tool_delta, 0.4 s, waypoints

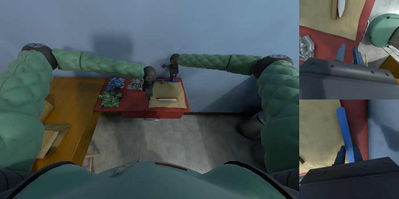R 202 628 731, 1 100 7, 1 -7 100, 23. L -4 569 463, -1 100 -1, -2 -1 -100, 25. Base. Head 0 52. Camera 1431, 0 79 61, 100 0 0

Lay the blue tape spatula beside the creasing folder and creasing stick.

R532342476502500500490 L500500500 E501500
